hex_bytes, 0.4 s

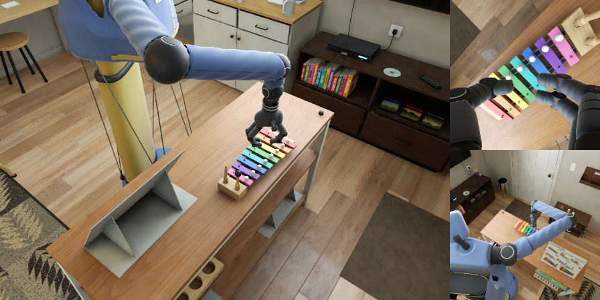R 172 966 1035, -2 100 -1, -99 -2 -13, 34, tips 0 -29 158, 15 27 160, -15 27 160. Base. Camera 1131, 0 70 72, 100 -1 0

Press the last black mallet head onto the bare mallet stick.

4D848889681D809802C72800800800800800800800800800800800800
